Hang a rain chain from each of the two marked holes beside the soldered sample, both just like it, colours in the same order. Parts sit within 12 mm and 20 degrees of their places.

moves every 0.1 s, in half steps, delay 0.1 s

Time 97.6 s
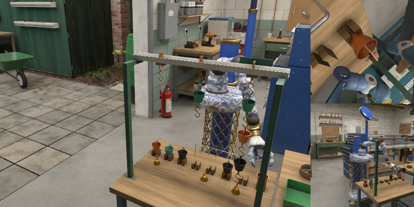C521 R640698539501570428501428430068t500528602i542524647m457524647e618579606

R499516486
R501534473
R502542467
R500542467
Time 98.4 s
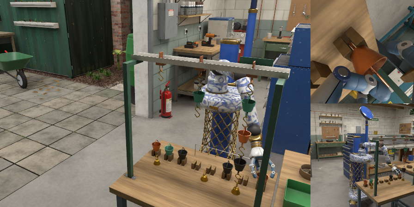C521 R641710530500570428500428430068t500528602i542524647m457524647e619593604

hold
hold
Ri492496500m508496500
Ri485492500m516491500
Ri485492500m515491500
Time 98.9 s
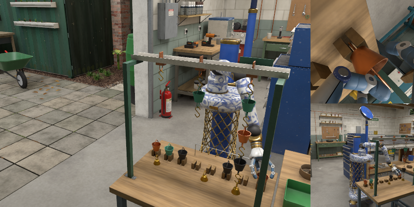C521 R641710530501570428501428430062t500528602i538522647m461522647e619593604

Ri487493499m514492499
Ri485492498m516492497
Ri484493498m516493497
Ri485495498m515495497
Rm515497497
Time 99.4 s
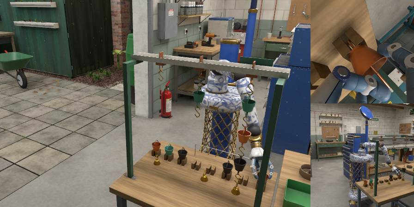C521 R641710530501569428501428431049t500528602i531515649m469515648e619593604

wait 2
R500470502
R499440504500496500500e487444509
R498428511498486500500e467434510
R497434517498476502500e454436513
